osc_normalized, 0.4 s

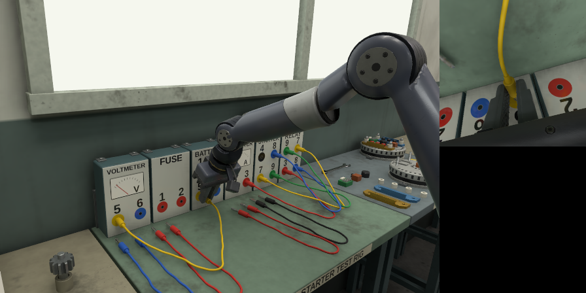R 654 213 48, 47 9 -88, -19 98 0, 13. Base. Camera -78 557 423, 85 -44 -28, -45 -89 3

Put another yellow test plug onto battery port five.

[0.083, 0.014, 0.001, 0.000, 0.000, 0.000, 0.94, -0.002, 0.000, 0.000]
